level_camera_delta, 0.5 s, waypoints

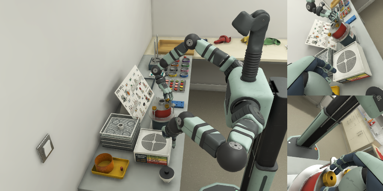R 109 905 1320, 0 100 0, 56 0 -83, 35, tips 12 15 104, 20 63 105, 5 63 105, -8 34 55. L 84 824 851, 0 100 0, 31 0 -95, 41, tips 13 -2 104, 12 -76 106, 5 -37 63, -8 -34 56. Base. Camera 1118, -3 55 84, 100 5 0

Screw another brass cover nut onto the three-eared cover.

R500501500500500500489t500505500i500495500m500493500r500500500 L500500500500500500499t500500500i500501500m500500501r500500499 B500500500
